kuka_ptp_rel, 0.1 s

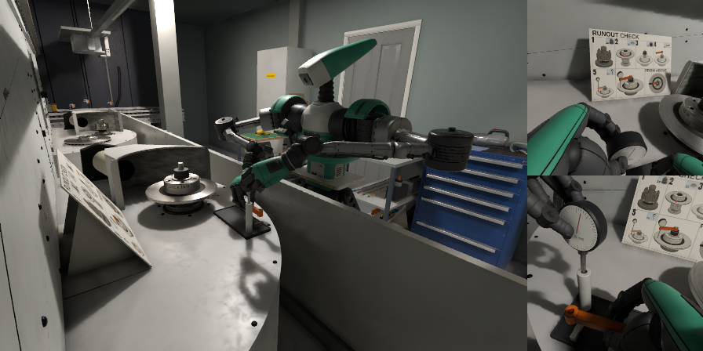R joints 75 45 -94 129 31 -62 108, 399 21 1016, 1 47 -88, 100 -1 0, 8, tips 15 35 124, 24 58 125, 7 59 125, -10 41 58, -21 40 53. L joints 85 75 -87 128 -109 35 -103, 446 104 1132, 0 -70 -72, -100 0 0, 15, tips 15 -33 123, 23 -62 125, 6 -63 124, -10 -41 57, -21 -41 52. Torso joints 360. Base. Camera 892 749 1415, -58 -75 -31, -80 61 2

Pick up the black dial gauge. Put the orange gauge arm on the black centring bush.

R: PTP_REL {A1 1.87, A2 4.69, A3 0.91, A4 2.12, A5 3.69, A6 1.44, A7 -2.84}
R: GRIP(0.0)
R: SET_thumb({thumb_x 0.0, thumb_y -1.0, thumb_z 0.0})
R: SET_ring({ring_x -0.9, ring_y 0.7, ring_z -0.3})
L: PTP_REL {A1 4.67, A2 -0.03, A3 -0.11, A4 -0.20, A5 4.31, A6 2.58, A7 -0.88}
L: GRIP(0.3)
SET_torso({t1 -2.3})
